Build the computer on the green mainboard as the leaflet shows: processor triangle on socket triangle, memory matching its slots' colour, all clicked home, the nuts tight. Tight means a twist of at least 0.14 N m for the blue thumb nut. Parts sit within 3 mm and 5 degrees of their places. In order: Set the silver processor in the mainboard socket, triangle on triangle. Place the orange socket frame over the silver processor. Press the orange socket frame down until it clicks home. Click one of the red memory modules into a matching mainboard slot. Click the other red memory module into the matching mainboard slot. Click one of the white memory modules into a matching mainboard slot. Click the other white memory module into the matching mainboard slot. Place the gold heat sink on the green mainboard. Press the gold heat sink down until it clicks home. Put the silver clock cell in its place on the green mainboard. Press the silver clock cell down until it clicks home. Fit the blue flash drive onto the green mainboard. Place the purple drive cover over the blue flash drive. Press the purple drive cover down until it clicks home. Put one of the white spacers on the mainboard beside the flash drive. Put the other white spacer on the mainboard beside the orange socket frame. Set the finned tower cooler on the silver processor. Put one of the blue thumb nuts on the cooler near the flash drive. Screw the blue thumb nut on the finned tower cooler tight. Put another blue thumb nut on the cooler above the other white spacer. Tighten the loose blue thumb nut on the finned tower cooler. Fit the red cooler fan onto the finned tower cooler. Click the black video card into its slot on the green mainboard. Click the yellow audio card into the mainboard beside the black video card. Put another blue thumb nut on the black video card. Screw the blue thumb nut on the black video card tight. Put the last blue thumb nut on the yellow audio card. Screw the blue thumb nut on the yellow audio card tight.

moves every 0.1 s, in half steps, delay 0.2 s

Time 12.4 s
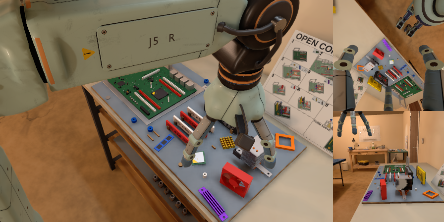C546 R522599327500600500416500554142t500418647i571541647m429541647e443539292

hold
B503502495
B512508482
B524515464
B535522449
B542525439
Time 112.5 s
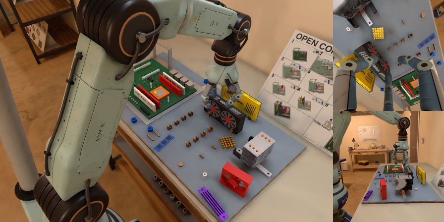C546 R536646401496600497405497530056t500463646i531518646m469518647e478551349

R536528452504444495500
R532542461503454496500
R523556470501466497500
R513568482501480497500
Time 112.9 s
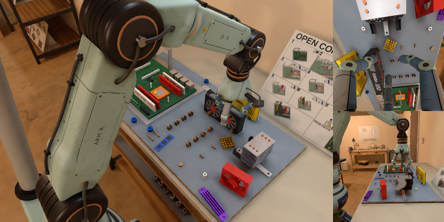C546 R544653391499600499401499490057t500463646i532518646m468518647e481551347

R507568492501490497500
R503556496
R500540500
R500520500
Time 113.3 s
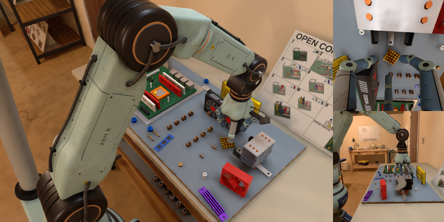C546 R546668388500600500402500480057t500463646i532518646m468518647e486554349

R500506500
hold
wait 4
R504506498500506500500
R507512496500510500500
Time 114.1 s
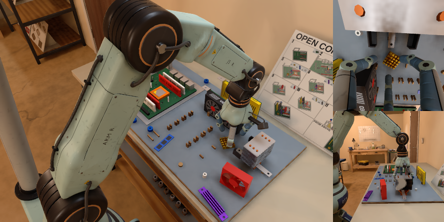C546 R546669388500600500402500480057t500463646i532518646m468518647e487555350

R507518496
R502520499
R500522500
R500522500
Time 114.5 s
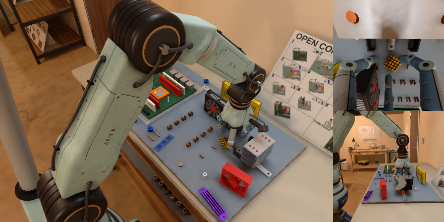C546 R547673388500600500401500484057t500463646i532518646m468518647e489557351

R500516500
R500508500
hold
hold
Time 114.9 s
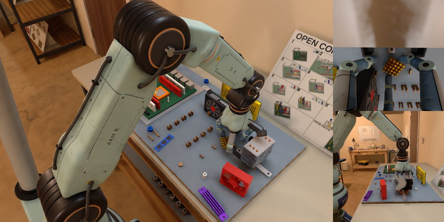C546 R547676388500600500401500484057t500463646i532518646m468518647e491558352

R500500500
hold
Rt500506500i495498500m505497500
Rt500512500i490495500m511494500
Rt500512500i490494500m511494500
Rt500512500i490494500m511494500
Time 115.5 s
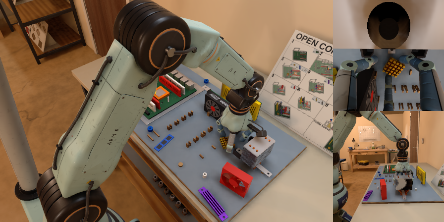C546 R547677388500600500401500484048t500469647i528516646m472516647e491558352

Rt500512500i501501500m500501499
Rt500512500
Rt500500499i494498498m508497497
Rt500499498i488494497m513493497
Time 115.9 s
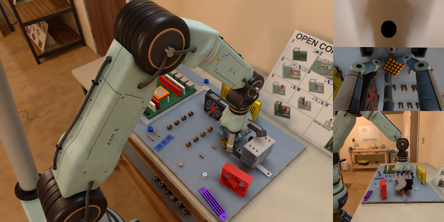C546 R547677388500600500401500484035t500485647i528515647m473515647e490558352

Rt500502496i483491494m518490494
Rt500507496i481491493m519491493
Rt500505498i484494494m516495494
Rt500502499i486496495m514497495
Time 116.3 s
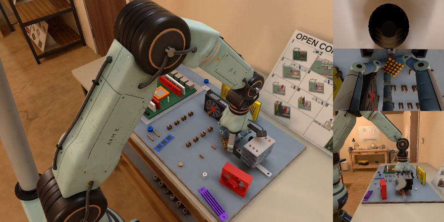C546 R547677388500600500401500484032t500483645i526511647m476510647e491558352

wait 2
R500476500
R500452500
R497436499
R495432503500504500500
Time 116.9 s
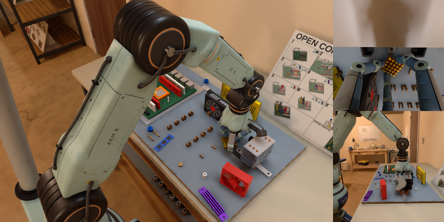C546 R547671388500600500401500484032t500483645i526511647m476510647e488556350

R477434516500518500500
R455442534500534500500
R429458554501550502500t500503499i485496495m515497495
R408470567501564502500t500504498i484496494m517496494
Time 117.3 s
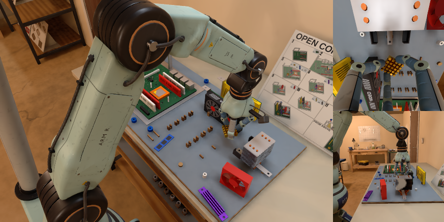C546 R543659390501600500400501494032t500483645i526511647m476510647e480551347

R401482570499570503500t500505498i482495494m518495493
R400492573501572502500t500506497i481495493
R401502575501572502500m519495493
R398506577501574502500t500505498
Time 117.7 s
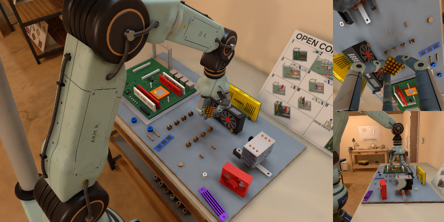C546 R524653404501600499409501541031t500483644i526511647m476510647e472548348

R397510575501574502500
R399512574502572504500
R399514576504572503500
R399518576503572501500
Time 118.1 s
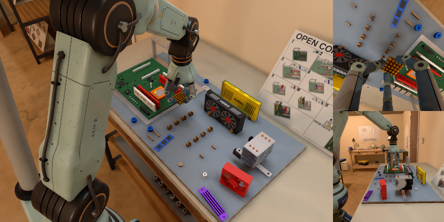C546 R502654421501600499444502583031t500484644i526512647m476510647e468549354

R399518574501572502500
R397520575502574504500
R399522574501574502500m520496492
R399524574501574502500
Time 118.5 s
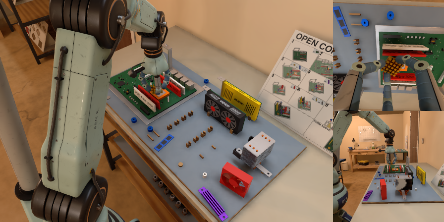C546 R477658439501600499502501600031t500484644i526512647m476510647e463553365

R398526577503572501500
R402526572503570501500
R412528565503564501500
R423528557501556502500
